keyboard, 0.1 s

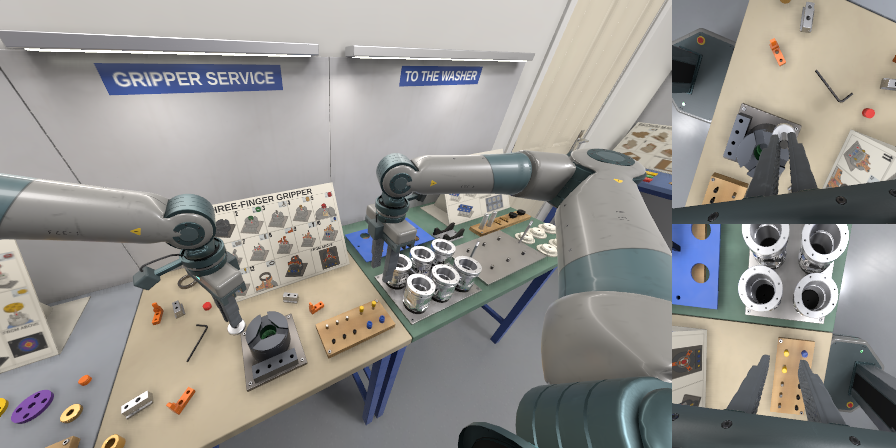R 119 427 412, 0 100 0, 39 0 -92, 43. L -232 456 294, 0 100 0, -81 0 58, 13. Base. Camera 588, 0 57 82, 100 0 0

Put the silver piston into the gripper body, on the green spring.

L> d16 f1 w2 x6
